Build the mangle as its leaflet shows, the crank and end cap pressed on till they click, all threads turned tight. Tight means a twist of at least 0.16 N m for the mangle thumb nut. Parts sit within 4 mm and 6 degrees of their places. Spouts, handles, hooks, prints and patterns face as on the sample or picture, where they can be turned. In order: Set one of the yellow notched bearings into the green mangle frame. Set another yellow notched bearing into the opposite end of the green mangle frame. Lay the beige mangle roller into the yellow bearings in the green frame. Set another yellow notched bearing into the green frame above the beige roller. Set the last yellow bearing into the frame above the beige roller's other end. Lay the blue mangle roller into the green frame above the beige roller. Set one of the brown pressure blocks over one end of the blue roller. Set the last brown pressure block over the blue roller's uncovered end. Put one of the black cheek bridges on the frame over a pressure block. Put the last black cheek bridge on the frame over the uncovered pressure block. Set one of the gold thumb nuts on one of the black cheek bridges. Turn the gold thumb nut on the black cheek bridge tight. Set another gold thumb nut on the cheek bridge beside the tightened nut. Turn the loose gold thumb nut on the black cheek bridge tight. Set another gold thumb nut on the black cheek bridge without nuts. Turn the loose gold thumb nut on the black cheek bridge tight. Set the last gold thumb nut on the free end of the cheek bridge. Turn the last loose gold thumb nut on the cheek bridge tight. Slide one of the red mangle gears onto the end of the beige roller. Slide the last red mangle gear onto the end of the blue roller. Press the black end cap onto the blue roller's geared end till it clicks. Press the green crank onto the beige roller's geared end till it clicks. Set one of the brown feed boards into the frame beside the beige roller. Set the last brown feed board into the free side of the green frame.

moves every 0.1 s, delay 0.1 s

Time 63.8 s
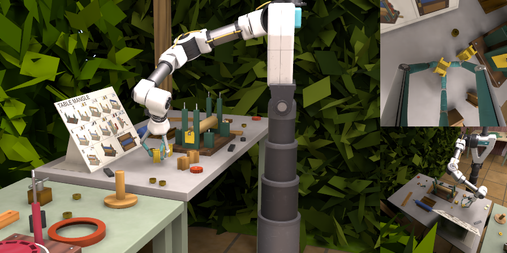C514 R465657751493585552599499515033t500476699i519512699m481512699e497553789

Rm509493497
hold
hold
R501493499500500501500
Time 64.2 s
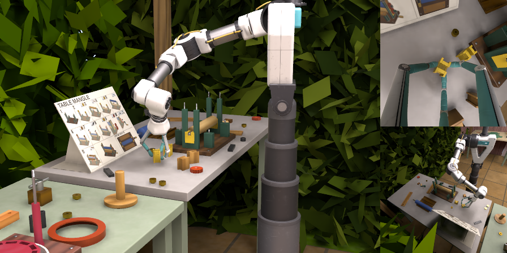C514 R465657751493585552599499515033t500476699i519512699m482512699e497553789

R501486500499502501500
R504479503497507502500
R506475506495513503500i491491497m508492497
R509474510493518504500
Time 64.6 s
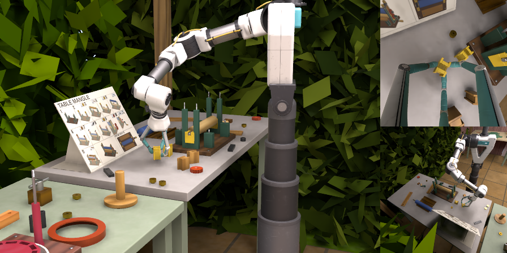C514 R466652752494587550600502509033t500476699i519512699m482512699e497550792

R510474511492521505500
R512475513492522504500
R511475513492523504500
R511475512492523503500
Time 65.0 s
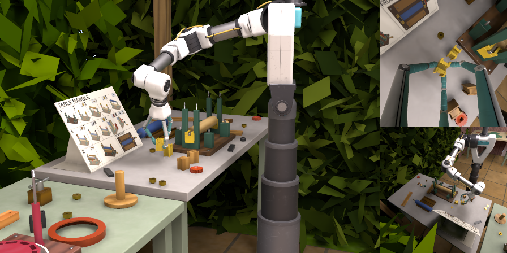C514 R470643756502591541598507481033t500476699i519512699m481512698e500547804

R511475512492523503500
R512476512493523502500
R512476513494524501500
R512476513494524501500
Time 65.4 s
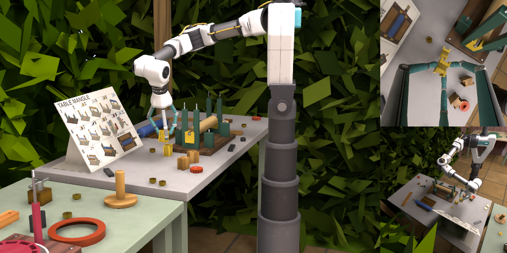C514 R474637760508594533591507459033t500476699i519512699m481512698e505546814

R512476513495524500500
R513477514495524500500
R513477514496524499500i492491498m508491498
R514477514496524499500
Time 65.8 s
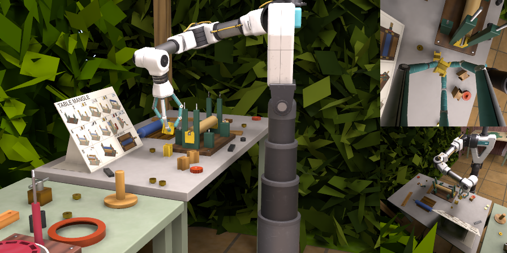C514 R478629764515596524576504435033t500476699i519512699m481512699e510544823

R513477514496524498500
R514477514497524497500
R513477514497524497500
R513476514498524496500
